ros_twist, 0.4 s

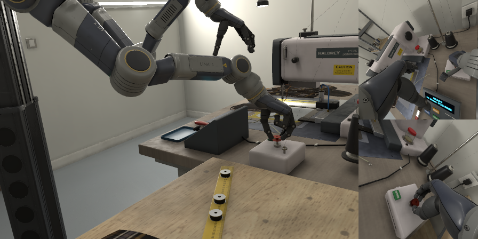R 684 -135 890, 1 0 -100, 99 -11 1, 18, tips 15 30 124, 24 64 125, 6 63 125, -10 43 56, -22 42 51. L 601 24 1133, 0 0 -100, -100 0 0, 96, tips 15 12 123, 21 -106 124, 4 -106 125, -13 -107 122, -28 -104 102. Camera 368 -1026 1226, 4 96 -28, 99 -6 -9

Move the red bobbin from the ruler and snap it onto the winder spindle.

right_twist: {linear: {x: 0.001, y: -0.001, z: -0.020}, angular: {x: 0.00, y: 0.00, z: 0.00}}
right_gripper: {position: 0.003}
right_thumb: {thumb_x: 0.000, thumb_y: 0.000, thumb_z: 0.000}
right_index: {index_x: 0.000, index_y: 0.000, index_z: 0.000}
right_middle: {middle_x: 0.000, middle_y: 0.000, middle_z: 0.000}
right_ring: {ring_x: 0.000, ring_y: 0.000, ring_z: 0.000}
right_little: {little_x: 0.000, little_y: 0.000, little_z: 0.000}
left_twist: {linear: {x: 0.000, y: 0.000, z: 0.000}, angular: {x: 0.00, y: 0.00, z: 0.00}}
left_gripper: {position: 0.096}
left_thumb: {thumb_x: 0.000, thumb_y: 0.000, thumb_z: 0.000}
left_index: {index_x: 0.000, index_y: 0.000, index_z: 0.000}
left_middle: {middle_x: 0.000, middle_y: 0.000, middle_z: 0.000}
left_ring: {ring_x: 0.000, ring_y: 0.000, ring_z: 0.000}
left_little: {little_x: 0.000, little_y: 0.000, little_z: 0.000}
